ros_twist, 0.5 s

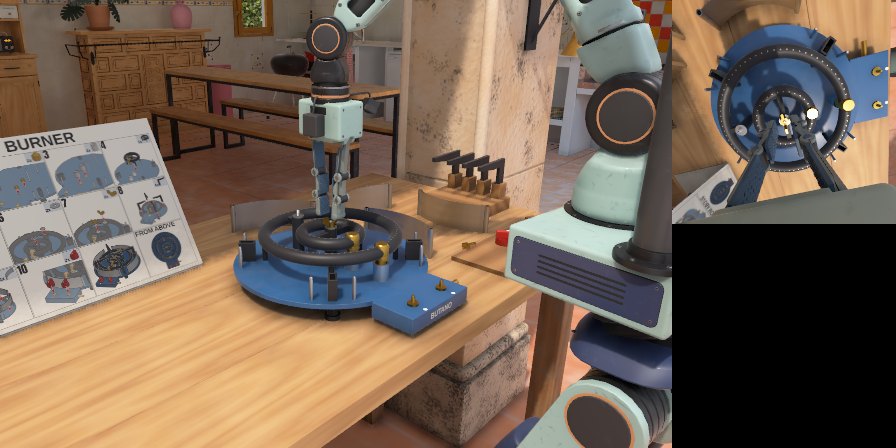R 433 211 140, 0 0 -100, -99 -16 0, 24. Base. Camera -341 820 462, 73 -59 -34, -63 -78 0

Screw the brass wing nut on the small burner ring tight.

twist: {linear: {x: -0.001, y: 0.001, z: -0.016}, angular: {x: 0.00, y: 0.00, z: 0.02}}
gripper: {position: 0.000}
cmd_vel: {linear: {x: 0.000, y: 0.000}, angular: {z: 0.000}}
